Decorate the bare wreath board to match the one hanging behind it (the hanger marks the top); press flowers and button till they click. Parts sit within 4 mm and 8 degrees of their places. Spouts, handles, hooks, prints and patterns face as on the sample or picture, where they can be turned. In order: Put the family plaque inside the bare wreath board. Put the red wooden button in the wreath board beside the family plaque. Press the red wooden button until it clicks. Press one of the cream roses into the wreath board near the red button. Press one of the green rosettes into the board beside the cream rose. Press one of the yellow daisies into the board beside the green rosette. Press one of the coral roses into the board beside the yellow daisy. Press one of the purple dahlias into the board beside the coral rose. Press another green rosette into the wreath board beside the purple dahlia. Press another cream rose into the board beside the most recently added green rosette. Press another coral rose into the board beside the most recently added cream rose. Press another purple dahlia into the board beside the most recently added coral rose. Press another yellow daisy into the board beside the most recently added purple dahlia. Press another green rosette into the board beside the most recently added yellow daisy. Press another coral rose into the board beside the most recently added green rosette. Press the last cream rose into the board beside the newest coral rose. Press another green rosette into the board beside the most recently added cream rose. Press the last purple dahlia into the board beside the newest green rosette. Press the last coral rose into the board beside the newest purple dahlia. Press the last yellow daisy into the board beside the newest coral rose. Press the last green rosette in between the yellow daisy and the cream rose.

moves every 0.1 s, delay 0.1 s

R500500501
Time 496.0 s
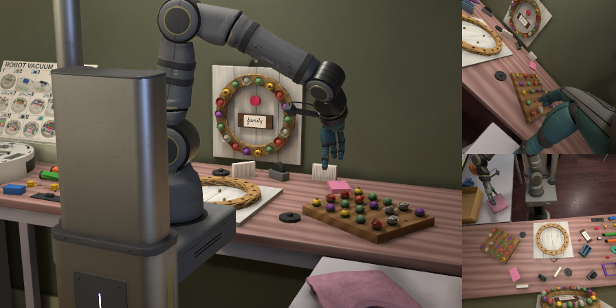C515 R556593592500600500542500591081t513490603i520589604m505590605e477517582

hold
Ri501500500
Rm501500500
Ri502500500m502500500
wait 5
B505500500
B518500500
B533500499
B541500499
B537501499
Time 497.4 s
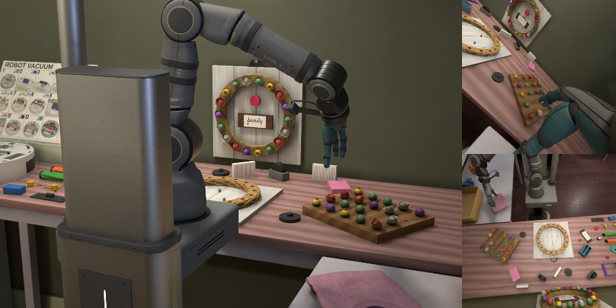C515 R560593600500600500542500591081t513490603i520589604m505590605e482517592

B523501499
R499499497
hold
hold
hold
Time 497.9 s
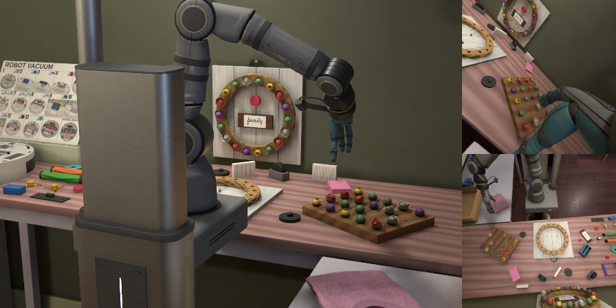C515 R563593607500600500543500591081t513490603i520589604m505590605e484517597

hold
hold
hold
R501500502
R502499507500498500500
R503497515500494500500
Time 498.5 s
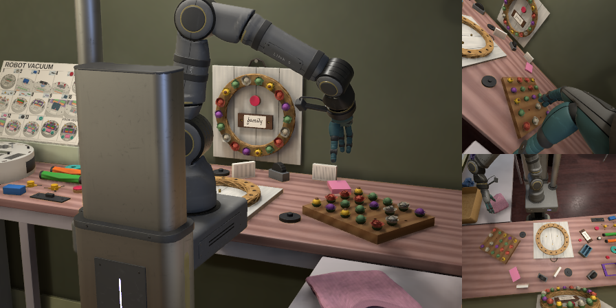C515 R563593607500600500542500591081t513490603i520589604m505590605e484517597

R505496527500490500500
R506494540500486500500
R505492554500481500500
R502490567500476500500
R496489580500472500500
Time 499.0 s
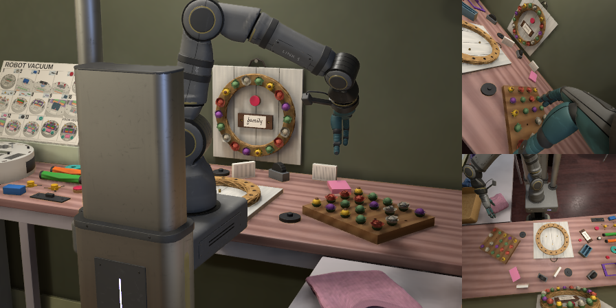C515 R565591623500600500523500597081t513490603i520589604m505590605e489517598

R489488592500469499500e520505517
R478487603500466499500e520506523
R464487612500463499500e518508530
R448486617501460500500e516509534
R430487619501458500500e512511539
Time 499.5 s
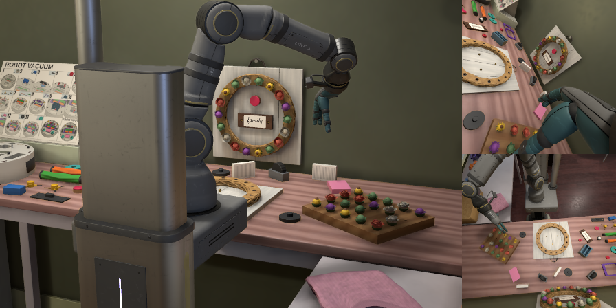C515 R556586664501600499475501597081t513490603i520589604m505590605e497520607

R413487616501456500500e507512544
R397488610501457500500e500514548
R387490600501459501500e493516550
R380493589501462501500e486519552
R376497576501465501500e479521552
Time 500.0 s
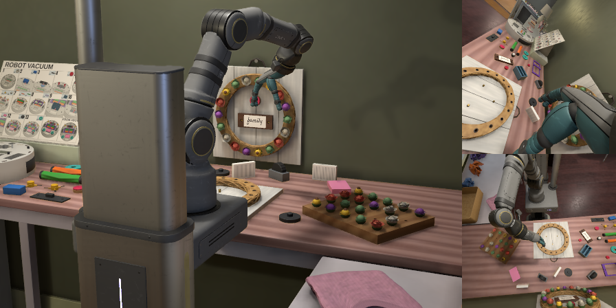C515 R517581707501600500426500567081t513490603i520589604m505590605e497526626

R372500563501468501500e472523550
R369503549501470501500e465524545
R370504535501472501500e460524540
R373505522500474501500e457524533
R380505510500476501500e456522527
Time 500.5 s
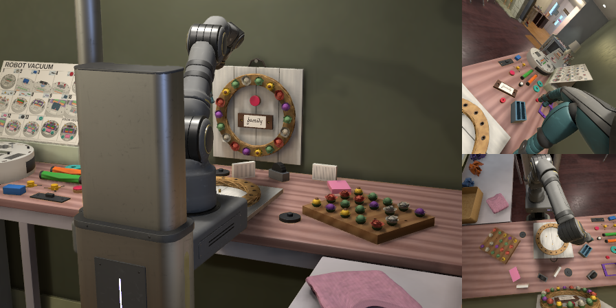C515 R465582727500600500405500531081t513490603i520589604m505590605e483535644

R390506500500479501500e457520520
R403506493500481500500e460519513
R418505488501484500500e465516509
R435504487501487500500e472513506
R452503488500491501500e479509503
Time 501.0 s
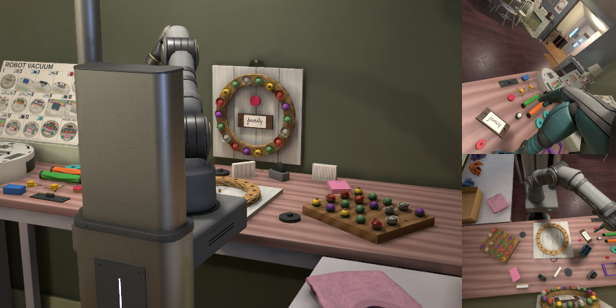C515 R427585726501600500400501505081t513490603i520589604m505590605e468543651

R469502491500494501500
hold
R494500498
hold
hold
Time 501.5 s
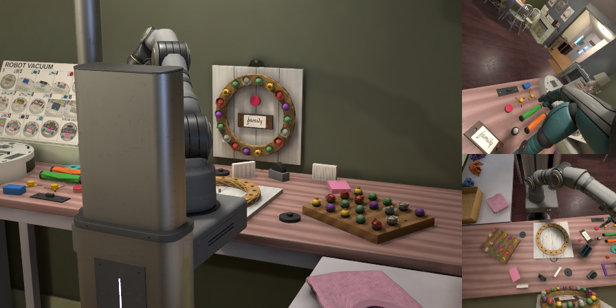C515 R418585724500600500400500500081t513490603i520589604m505590605e464544651

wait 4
R502499499
hold
R503498499
R502498500
hold
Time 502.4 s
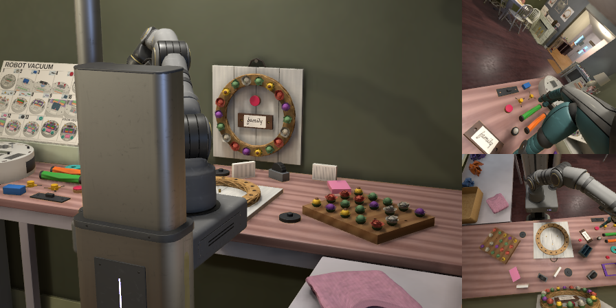C515 R419585723500600500400500500081t513490603i520589604m505590605e465544651

hold
hold
R501501499
R501505499e500505500
R501511499e500512500
R501519500e500521501
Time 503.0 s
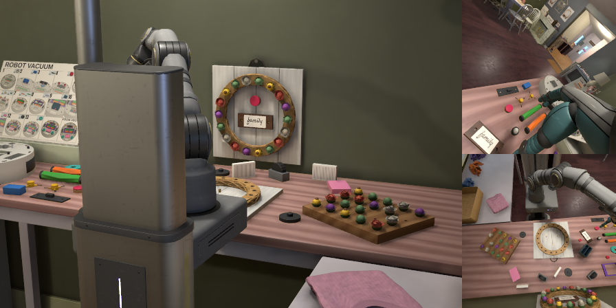C515 R419587723500600500400500500081t513490603i520589604m505590605e465545651

R501526500e500525500
R501533500e500527500
R501532500e500528500
R501530499e500528500
R502529499e500529500
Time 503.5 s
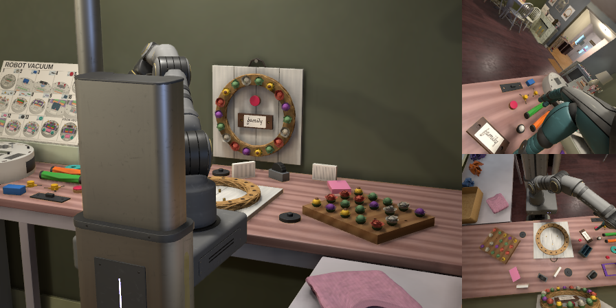C515 R419599724500600500400500500081t513490603i520589604m505590605e465556651

R502529499e500530500
R502530500e500530500
R501527500e500530500
R501528500e500529500
R501527499e500529500
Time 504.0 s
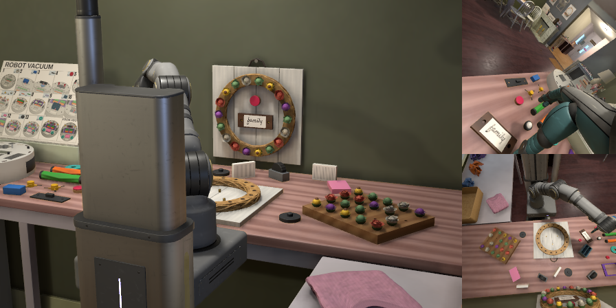C515 R419611724500600500400500500081t513490603i520589604m505590605e465568651

R501529499e500529500
R501529499e500530500
R501528500e500531500
R501526500e499531501
R501522500e499531501
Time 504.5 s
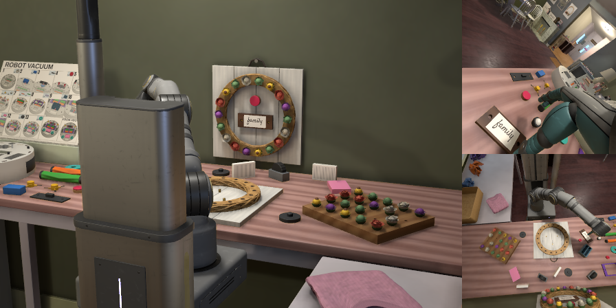C515 R419622724500600500400500500081t513490603i520589604m505590605e465580651

R501516499e499522502
hold
hold
hold
R500510499t500501500i500497501m500499500
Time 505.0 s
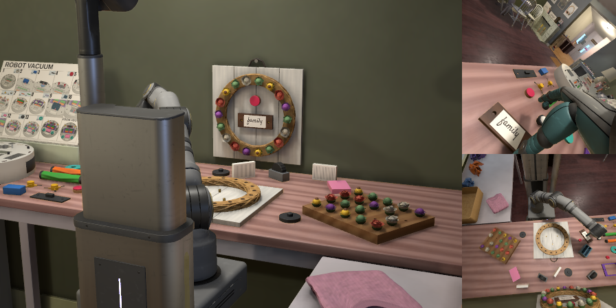C515 R419626723500600500400500500081t513490603i520589604m505590605e464585651

R500520499t500506501i500492501m500493500
R499533497t500509501i500493501m500488500
R499540497t500508501i500495500m500495500
R499539496t500506500i500496500m500495500
R500533497t500505501i500498500
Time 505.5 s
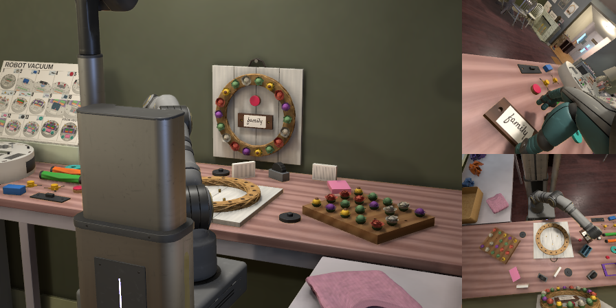C515 R418638723500600500400500500068t513499605i520580605m505581605e465584650

R500525498t500518501i500492501m500490500
R501520499t500504500i500499500m500498500
R501516500t501513499i500493500m500494499
R501513500t500491499i500502499m500503500
R501510500
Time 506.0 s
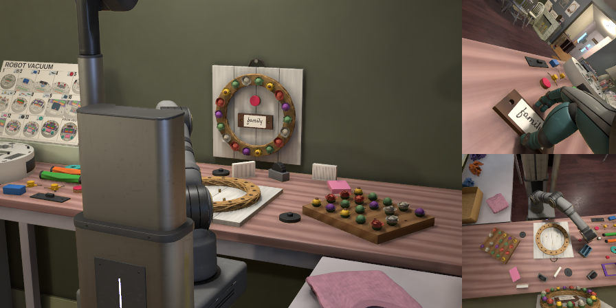C515 R418647722500600500400500500050t513511605i520573606m505574605e465585651

R501507499
R501504499i500502500m500502500
hold
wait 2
R500500500500499499500t500504500i500495500m500495500
hold
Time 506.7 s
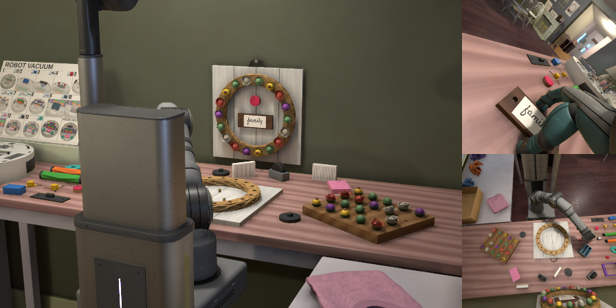C515 R418649722499600500400499500064t513501605i520578605m505577605e465586651

Rt500504500i500495500
Rt500504500i500495500m500495500
Rt500504500i500495500m500495500
Rt500504500i500495500m500495500
Rt500504500i500495500m500495500
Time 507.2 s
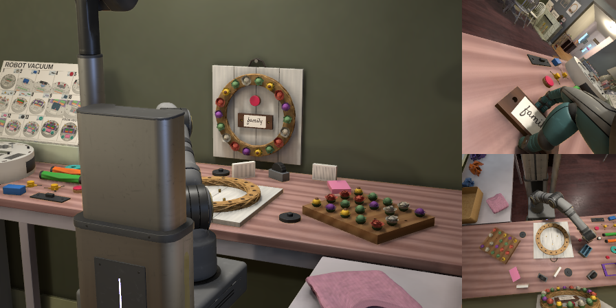C515 R418649722500600500400500499050t513507605i520570605m505571605e465586652

Rt500504500i500495500m500495500
Rt500504500i500495500m500495500
Rt500503500i500499500m500499500
Rt500510499i500496499m500497499
Rt501517498i499493499m500494499
Rt501518497i499491499m500492498
Rt501519497i499490499m500490498
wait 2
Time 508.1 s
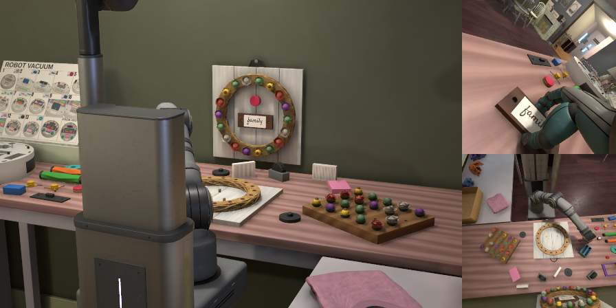C515 R418649722500600500400500499043t513511604i520567605m505567605e465586652

R501499500
R501497500
R501490500500502500500
R501480500500505500500
R502463499500512500500
R504451498500519500500
R516450492500528500500
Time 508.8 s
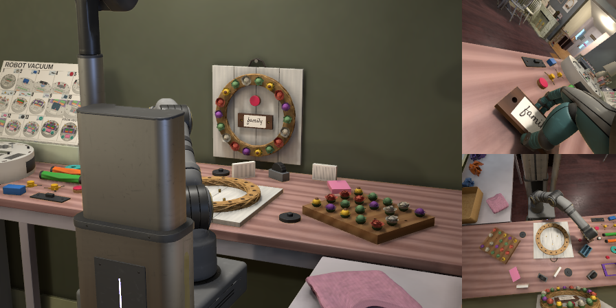C515 R418639722501600500400501510043t513511605i520567605m505567605e465581648

R531459485500535500500
R546474478500540500500
R554487474500542500500
R558495472500542500500
R559499471500542500500
